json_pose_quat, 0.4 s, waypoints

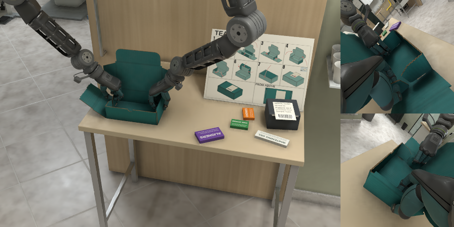R 84 -55 828, 9 -6 -99, -22 97 -8, 13, tips 16 33 123, 22 61 124, 4 61 124, -12 60 121. L 52 148 832, 18 2 -98, -18 98 -1, 0, tips 17 -41 106, 19 -56 107, 7 -45 63, -10 -43 55. Base. Camera -1166 -656 1807, 74 33 -59, 40 -92 -1
{"right": {"position": [0.084, -0.055, 0.828], "rotation": [0.042, -0.111, 0.992, -0.033], "gripper": 0.013, "thumb": [0.016, 0.033, 0.123], "index": [0.022, 0.061, 0.124], "middle": [0.004, 0.061, 0.124], "ring": [-0.012, 0.060, 0.121]}, "left": {"position": [0.052, 0.148, 0.832], "rotation": [0.092, -0.088, 0.992, 0.004], "gripper": 0.000, "thumb": [0.017, -0.041, 0.106], "index": [0.019, -0.056, 0.107], "middle": [0.007, -0.045, 0.063], "ring": [-0.010, -0.043, 0.055]}, "base": [0.000, 0.000, 0.000]}

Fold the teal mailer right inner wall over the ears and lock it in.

{"right": {"position": [0.081, -0.051, 0.824], "rotation": [0.042, -0.106, 0.993, -0.040], "gripper": 0.016, "thumb": [0.016, 0.032, 0.122], "index": [0.022, 0.063, 0.124], "middle": [0.004, 0.063, 0.124], "ring": [-0.012, 0.062, 0.121]}, "left": {"position": [0.047, 0.149, 0.826], "rotation": [0.090, -0.087, 0.992, 0.007], "thumb": [0.021, -0.058, 0.096], "index": [0.023, -0.040, 0.097]}}
